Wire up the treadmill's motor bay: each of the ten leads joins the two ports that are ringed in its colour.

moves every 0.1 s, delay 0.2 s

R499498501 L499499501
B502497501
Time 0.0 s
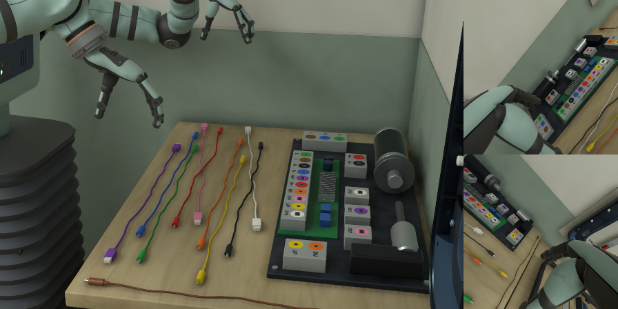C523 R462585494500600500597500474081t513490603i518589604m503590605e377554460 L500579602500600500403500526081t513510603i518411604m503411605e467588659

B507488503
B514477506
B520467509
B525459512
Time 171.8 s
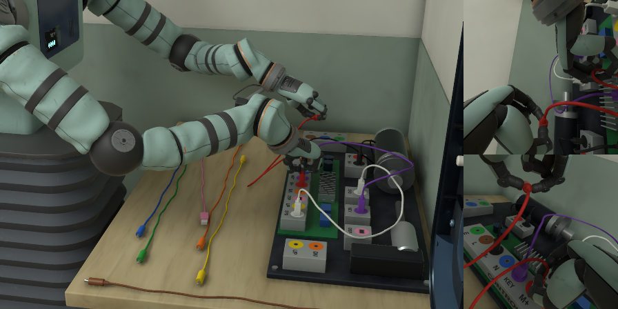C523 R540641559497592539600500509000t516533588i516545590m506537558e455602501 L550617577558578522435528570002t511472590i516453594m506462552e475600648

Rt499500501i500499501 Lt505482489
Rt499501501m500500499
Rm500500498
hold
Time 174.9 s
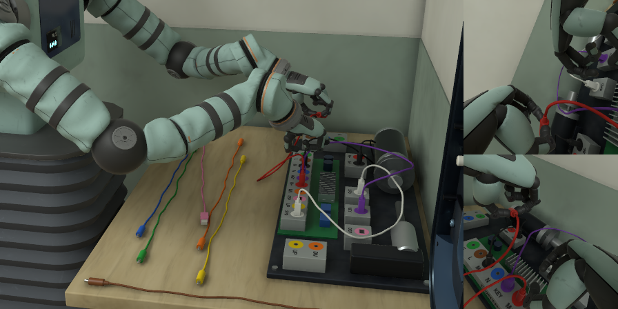C523 R540624554496592538600500509011t515522591i515556592m505536562e457598495 L552615578548587509420539546003t515473591i516453593m506462552e472605645

R491490485498502500500 L508499507486490504500
R494486491500503500500 L509499507485490504500
R499486497503504500500 L510499507485490503500e499502496
R503487499506504500500 L510498508486491503500
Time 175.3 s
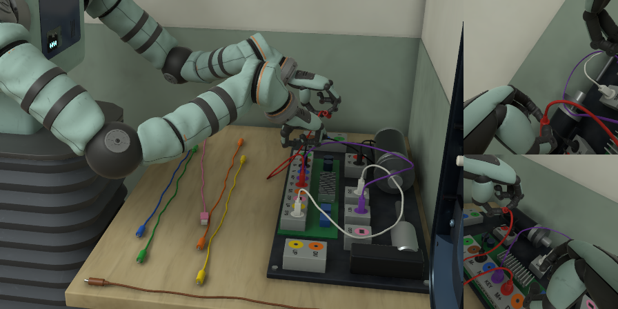C523 R537620548498593536600500506011t515522591i515556592m505536562e455597490 L556615581542591496413542526003t516474591i515454592m506462552e470607642

R507489500507504499500 L511497509486491503500
R510491500508505499500 L511497508485490504500
R513492500508505499500 L511497508486490504500
R515494500508505499500 L511496508486491503500
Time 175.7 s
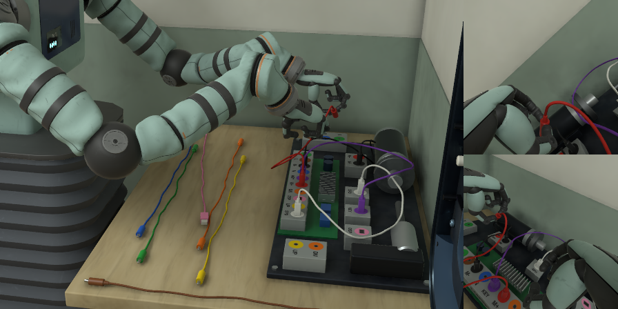C523 R540615547501590544600499500011t515522591i515556592m505536562e455597490 L561615584539590481409540503004t516474591i515454592m506462552e470608640

R517495501507505499500 L511497508486491503500
R518496502507505499500 L510497508486490504500
R518497503508505499500 L510499508485490504500
R518498502508505498500 L510502508485490503500
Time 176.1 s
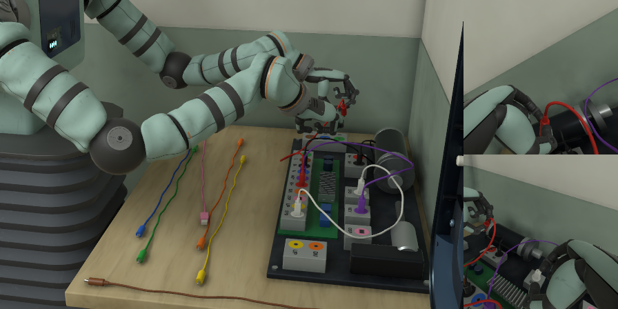C523 R547613548505584554600499492011t515522591i515556592m505536562e458595494 L567615587537587467407533482004t516474591i516454592m506462552e470608637

R518499501507505498500 L509507508486490503500
R518500501507505499500 L508512507486491504500
R516501502507505499500 L508516507486491504500
R514503502507505498500 L508519506486490504500
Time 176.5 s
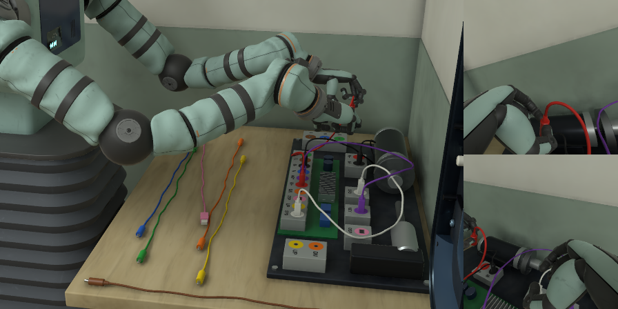C523 R556613549510577563599499485011t515522591i515556592m505536562e461593498 L571617590539580454410521462004t516474591i516454592m506462552e469609634

R512503501508505498500 L506520506486490503500
R510504501508505499500 L505520505486491503500e499501496
R506504500507505499500 L505527504490493502500e501499498
R503504500507504499500 L505532504495496501500e503497501
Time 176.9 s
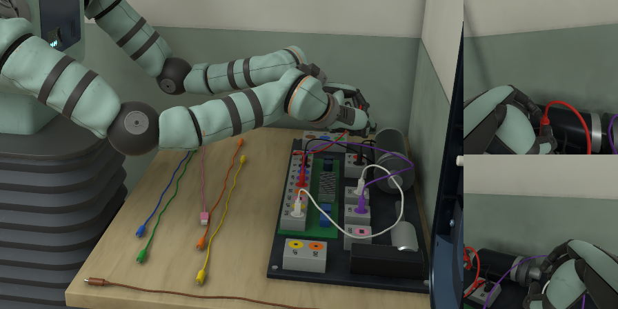C523 R563614550516569570598500478011t515522591i515556592m505536562e463592502 L575626592542571443416506446004t516474591i516454592m506462552e468610631

R500503499504503499500 L502521503t500488494
Lt500486493i503512492
R498498500 L498499500500500500500t500487494i503511493
R498498500500500500500 Lt500489495i502509494
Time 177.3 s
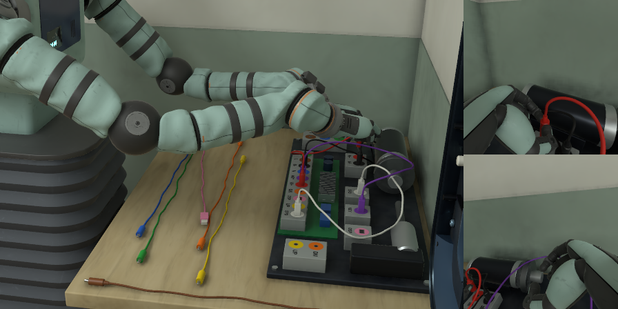C523 R565616550520563575596501473011t515522591i515556592m505536562e462593503 L577637594543567440419500442003t516474591i515454592m506462552e469610632

hold
hold
L500502500501500499500
L501506500502500497500
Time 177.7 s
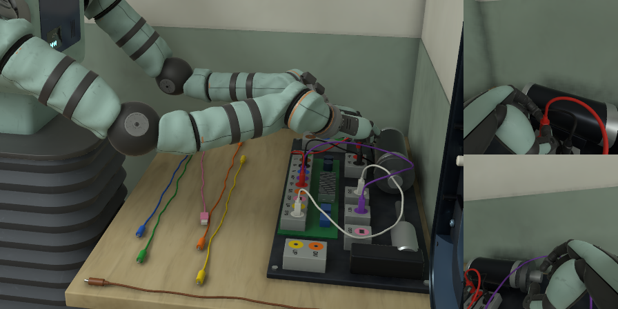C523 R565616550520563575596501473011t515522591i515556592m505536562e462593504 L577637594543567440419500442003t515474591i515454592m506462552e469610632

L500506500
L499505500
L498503500
L499501500
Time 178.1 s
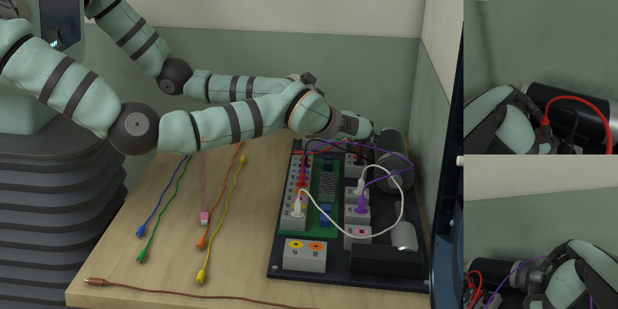C523 R565616550520563575596501473011t515522591i515556592m505536562e462593504 L578640594545567441419503442003t515474591i515454592m506462552e469610631

L499501500
L499501500
Lt500488494i502510494
R499498500 Lt500487493i503512493
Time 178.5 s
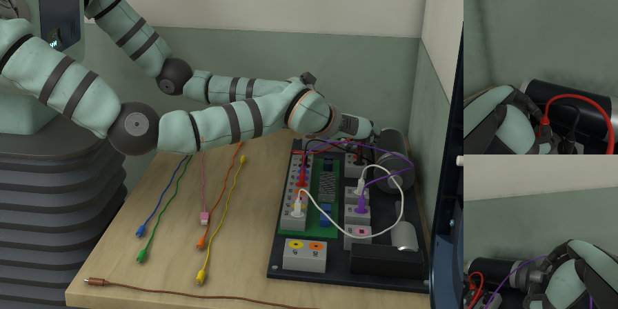C523 R565616550520563575596501473011t515522591i515556592m505536562e462593504 L578641594545567441419503442003t516474591i516454592m506462552e469610631

Lt500485492i503514491
Lt500483490i503515489
Lt501481489i504517488
Lt501479488i504518487
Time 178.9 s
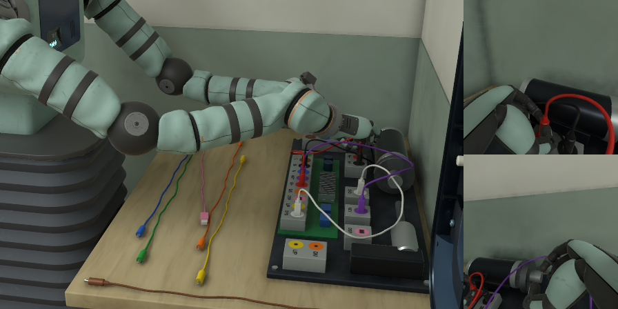C523 R565616550520563575596501473011t515522591i515556592m505536562e462593504 L578641594545567441419503442003t515474591i515454592m506462552e469610631

hold
hold
Lt501480487i504518486
hold
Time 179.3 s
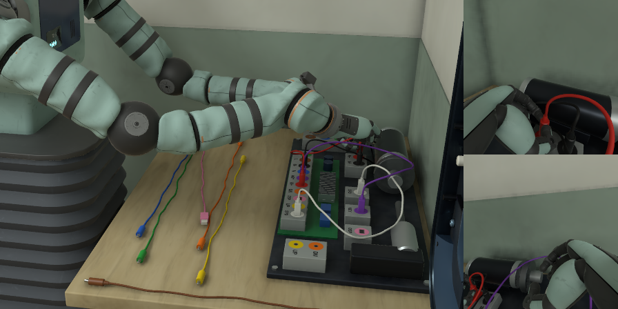C523 R565616550520563575596501473011t515522591i515556592m505536562e462593504 L578641594545567441419503442003t515473591i516453592m506462552e469610631

L499501500499500499500t503472479i506524478m500501501
L498503500498500497500t504471477i507525475
L498504500498500497500t504470476i507526474
L499505500
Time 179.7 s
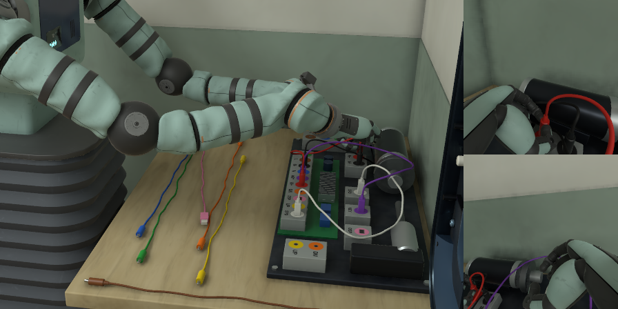C523 R565616550520563575596501473011t515522591i515556592m505536562e462593504 L578641594546565440419504442003t516473591i516453592m506462553e468610631

Li507527474
hold
L499504500
hold
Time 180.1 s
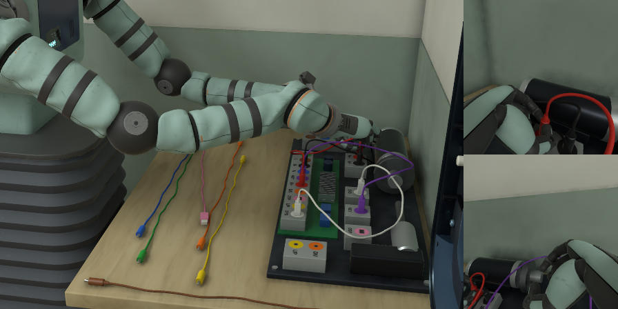C523 R565616550521563575596501473011t515522591i515556592m505536562e462593504 L578641594547564439419505442002t516472592i516453592m506463553e468610631

hold
L499505499
L499506499
L499505500
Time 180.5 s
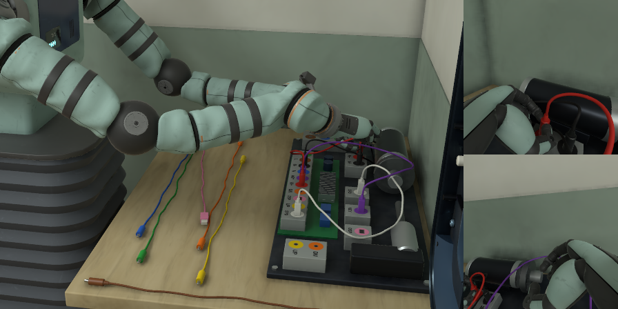C523 R565616550521563575596501473011t515522591i515556592m505536562e462593504 L578642594547564439419505442002t517472592i516453592m506463553e468610631

L499505500
hold
hold
L499501500t499483489i503517489
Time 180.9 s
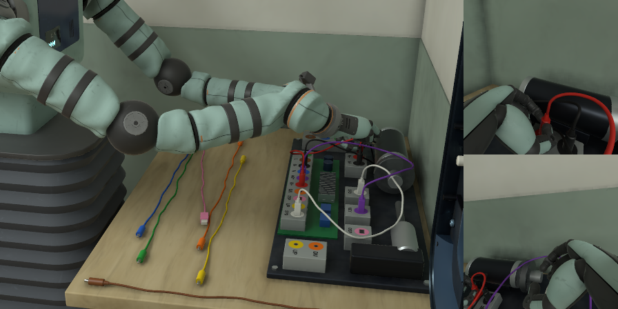C523 R565616550521563575596501473011t515522591i515556592m505536562e462593504 L578642594547563439419505442002t517472592i516453592m506463553e468610631

L499498499t499500500i500501500
L499498499t500501500i500499500
L499497499500500500500t500502500i499498500
L498496500505500504500t501502500i500497500
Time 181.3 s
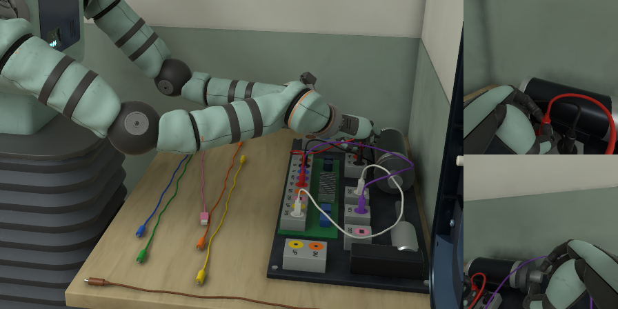C523 R565616550520563575596501473011t515522591i515556592m505536562e462593504 L578642594547564439419504442003t517474592i516453593m506463553e468610631

L498494499510500508500t501503500i500497500
L499493498512500510500t499504499i499494499m500501503
L499494498513500510500t498501499i499496499m500500505e516485495
L499494498513499510500t498499499m500500505e518482497
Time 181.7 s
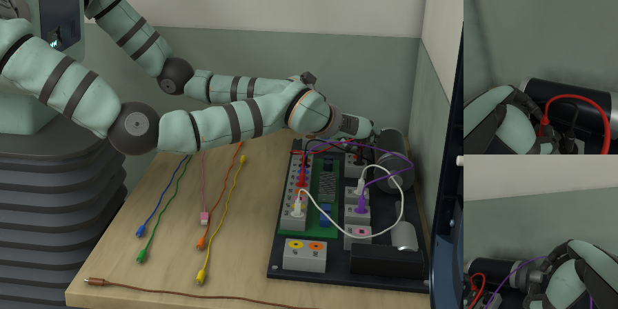C523 R565616550520563575596501473011t515522591i515556592m505536562e462593503 L577641594540575447418503442008t517477592i515449592m506463554e471608629

L500494500513499511500m500500505
L500494499512500511500t499498500m500500504
L499494498512500511500t499499500m500500504
L499494499513500510500
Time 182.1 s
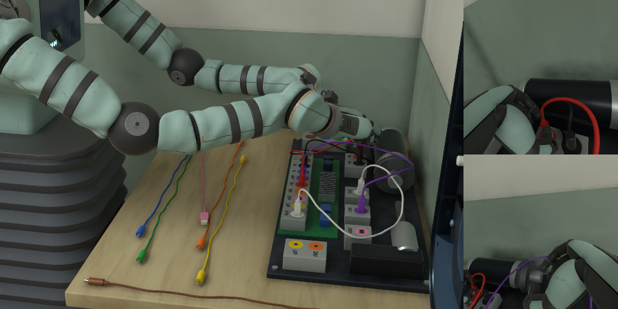C523 R565616550520563575596501473011t515522591i515556592m505536562e462593504 L577640594527589463418501442008t515476591i515446592m506463560e477601626

L498494499512500509500
L498496499507500506500
hold
hold
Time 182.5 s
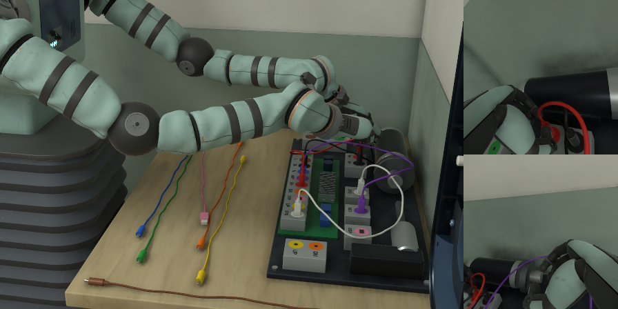C523 R565616550520563575596501473011t515522591i515556592m505536562e462593504 L577639594515596478418499442008t515475591i515446592m506463562e482594620

hold
hold
L500498500501500500500t500498500i500503500
L501499500t500496500i501505500
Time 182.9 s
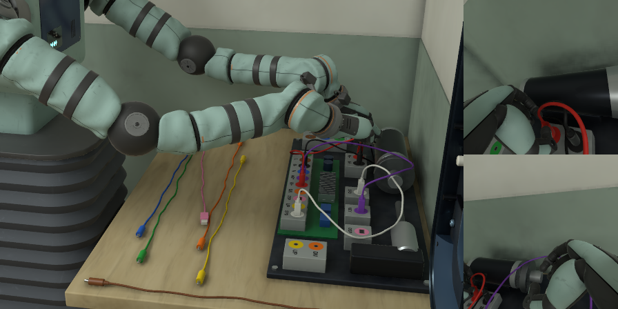C523 R565616550520563575596501473011t515522591i515556592m505536562e462593503 L577638594515596478418499442008t515475591i515446592m506463562e482593620

hold
Lt500497500i501504500
Li500502500
Li499500500
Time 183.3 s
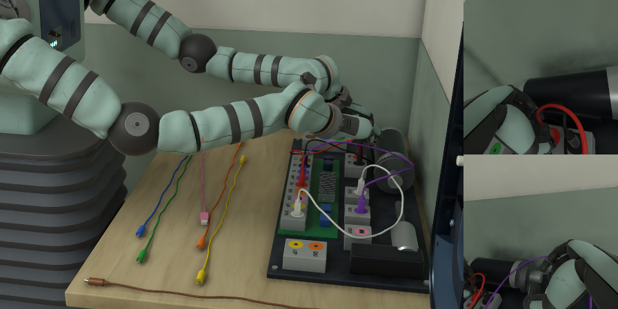C523 R565616550520563575596501473011t515522591i515556592m505536562e462593503 L578639594515597479418500442002t515472591i516451592m506463562e483592620

Lt500496497i500505497m500500499
Lt501490494i502511494m500500497
Lt502487492i503513492
Lt500500501i500498501m500500501
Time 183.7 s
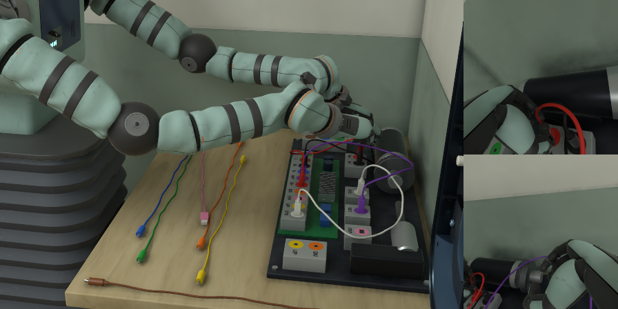C523 R565616550520563575596501473011t515522591i515556592m505536562e462593503 L578639594515597479418500442000t515470590i516454591m506463561e483592620

Li499497501
hold
L498499501t499499501
L497500501t500499500
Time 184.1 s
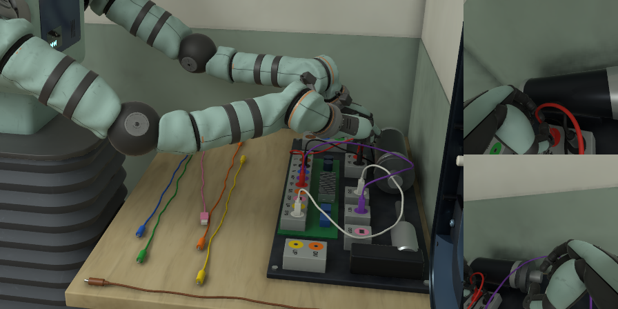C523 R565616550520563575596501473011t515522591i515556592m505536562e462593503 L578639594515597479418500442000t515470591i515452591m506463562e483592620

L497501501i500501500
L497502502
L497503502t499501500
L498505501t499501501
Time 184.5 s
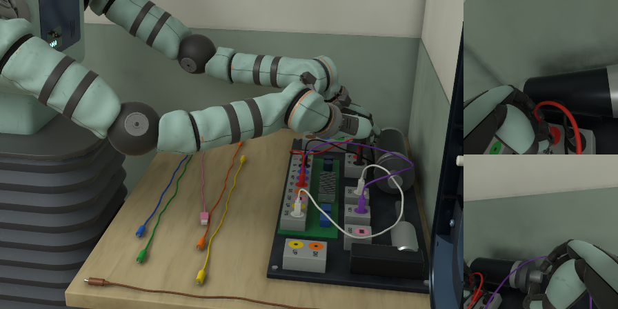C523 R565616550520563575596501473011t515522591i515556592m505536562e462593503 L577639594515597479418500442000t515468590i515451592m506463562e482593620

L499507501
L498509500t499501501
L498510500t500497499i501505498m500500499
L499511501t501493497i502509496m500500497
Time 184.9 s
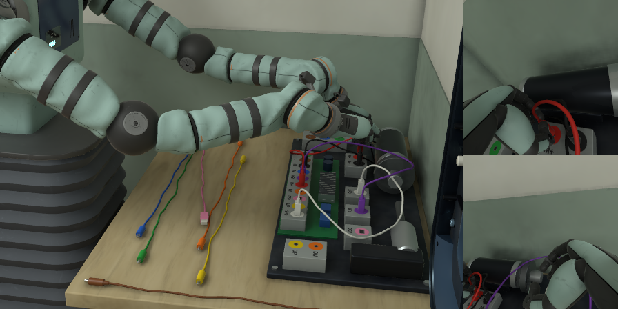C523 R564616550521563575596501473011t515522591i515556592m505536562e462593504 L577640594515597479418500442000t515469589i515451591m506463562e483593620

L499510501t501488494i502513493
Lt502484492i503516490m500500497
Lt501483491i502517489m500500497
Li502517490
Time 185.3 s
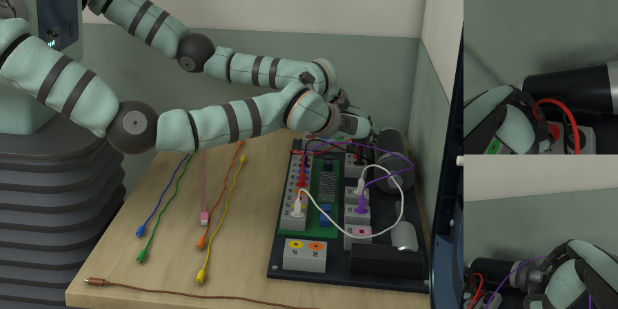C523 R565616550521563575596501473011t515522591i515556592m505536562e462593504 L577641594515597479418500442000t516469588i517452590m506463559e483592620

Lm500500497
hold
L498506501t501488494i502513493
L498502501t501496498i501505498m500500501
L498498500501500500500t500501500i500499500
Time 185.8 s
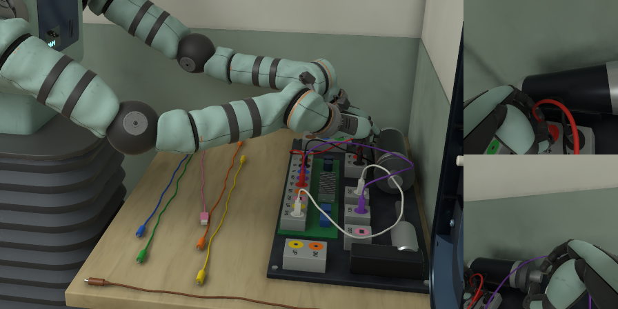C523 R565616550521563575596501473011t515522591i515556592m505536562e462593504 L577641594515597479418500442000t515469588i516452591m506463556e483592620

L499497500
L497495501t500502500i500497500
L489485510t500503500i500497500
L480474519t500506501i499494500m500500502
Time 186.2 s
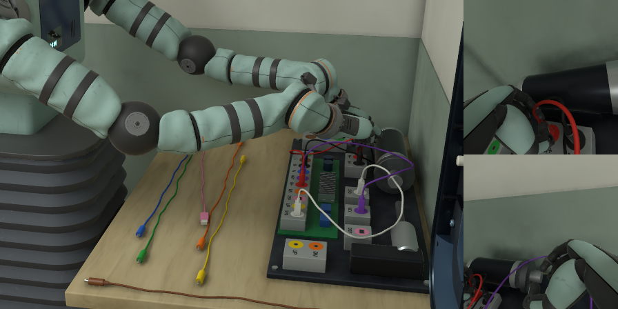C523 R565616550520563575596501473011t515522591i515556592m505536562e462593504 L577640594515597480418501442000t515470588i516451591m506463557e482594620

L477467521501502500500m500500504
L477465519503504501500t500504502i499496501
L481463514504506501500t499503501i499498501m500500503e496506510
L486463508505506501500e502499506
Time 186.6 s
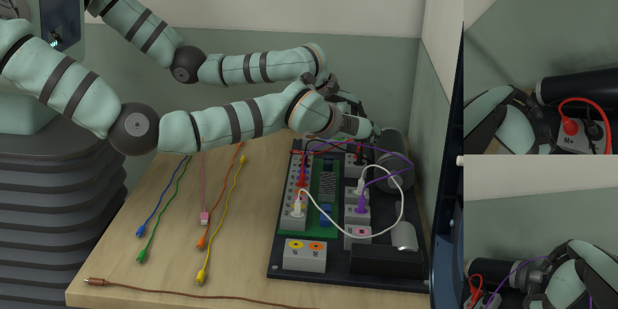C523 R565616550520563575596501473011t515522591i515556592m505536562e462593503 L570629601515597480417501444008t515475589i515446591m506463559e475603627

L492476503504504501500m500500502
L496490500i500499500
hold
hold
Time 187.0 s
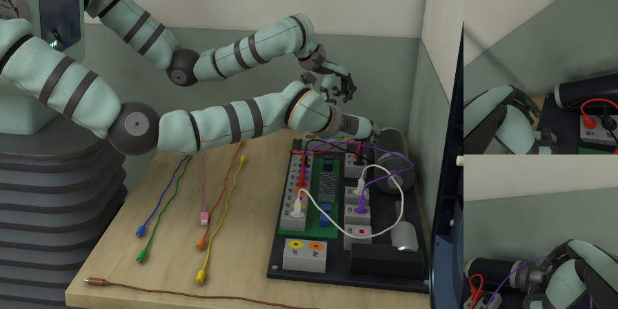C523 R565616550520563575596501473011t515522591i515556592m505536562e462593503 L565618605513598485414504450011t514477590i514444592m506463562e475603629

B499499501
B494494510
B485483527
L496496498500500500500 B475472544
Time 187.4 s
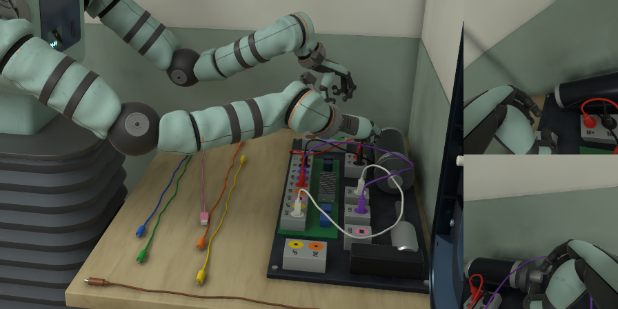C523 R565616551520564575596501473011t515522591i515556592m505536562e462593503 L564618605512598485414503450011t514477590i515444592m506463562e474603629

B468464556
B466461560
B468464556
B475471545
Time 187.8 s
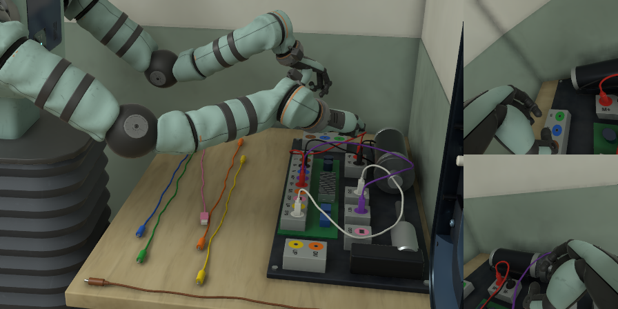C523 R553616563510564577599501487011t515522591i515556592m505536562e457594501 L545617617514598487422503438011t514477590i515444592m506463563e449604627

L506504504 B484482529
hold
hold
hold
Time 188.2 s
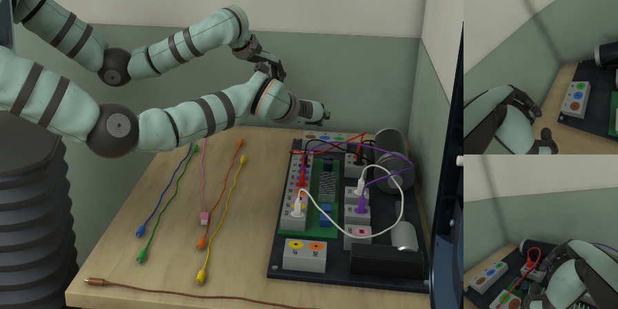C523 R541616570501563578600501499011t515522591i515556592m505536562e455593500 L527617623516598489429504429011t514477590i515444592m506463563e436603625

hold
hold
hold
hold
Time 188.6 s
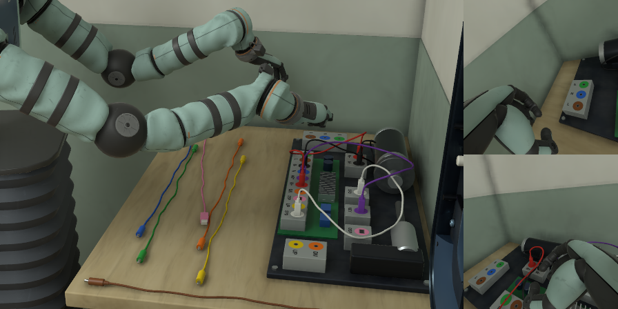C523 R543617573500564577600501498011t515522591i515556592m505536562e455594500 L529618625515598488429503429011t514477590i515444592m506463563e436603625

hold
hold
hold
R495498499493500500500t499497500i499503500 L496499502504504501500t500503501i499497500
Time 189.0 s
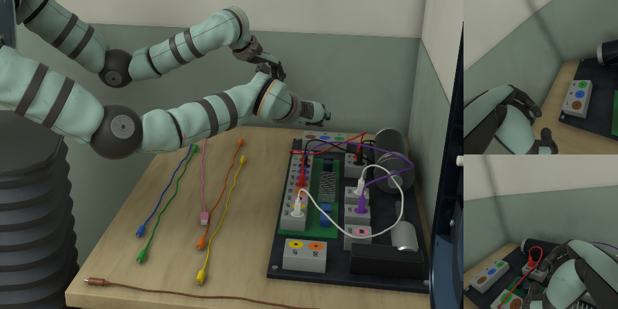C523 R542616572501563577600501498011t515522591i515556592m505536562e455593500 L528618624516598489429503429011t514477590i515444592m506463563e436603625

R491498496485499500500 L493500503507508503500
R486500493482499500500i499502499e503496494 L489502507508510504500
R482503491482500500500e501500490 L485504512508510504500t500501500
R477505488482500500500 L481506516508510504500
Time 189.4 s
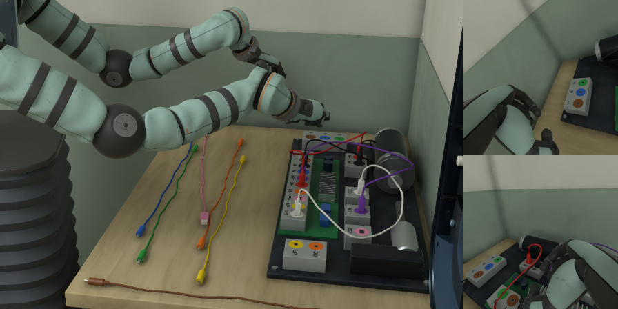C523 R540617571500574568600501499015t514520591i514559592m505536562e456593499 L527618626512599494424505436015t514480591i514441592m506463563e434604627

R473506485482499500500 L478508519508510504500
R470506483482499500500 L476510521508510504500
R467505482482499500500 L474511523508510504500
R465505481482499501500 L473512523508509504500
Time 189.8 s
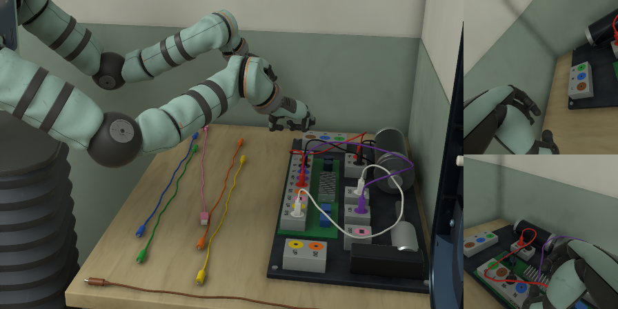C523 R530620564501589545600500499015t514520591i514559591m505536562e453597493 L518622634506600505414508449016t514480591i514441592m506463563e426609635

R464507480482499501500 L473512523508509504500
R463512479482499501500 L474512523508509503500e474502526
R464518479482499501500 L474513523507509503500
R465522480482499501500 L474514523507509504500
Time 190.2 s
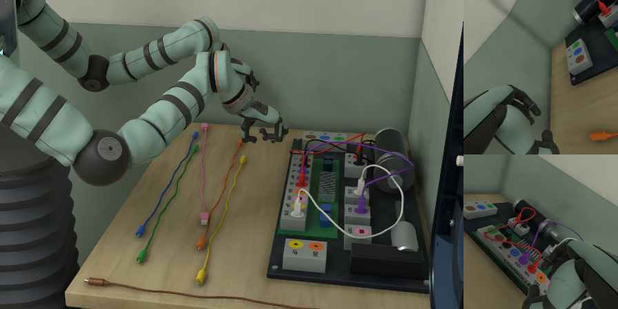C523 R516624555501598520600499500015t514520591i514559591m505536562e448603487 L507628644502599517408508463016t514480591i514441592m506463563e414612646

R466523481481500501500 L474515523508509504500
R469522483481500501500 L476515521508509504500
R471520485482499501500 L477516519508509504500
R475518487482499501500e489509503 L480516516508510504500
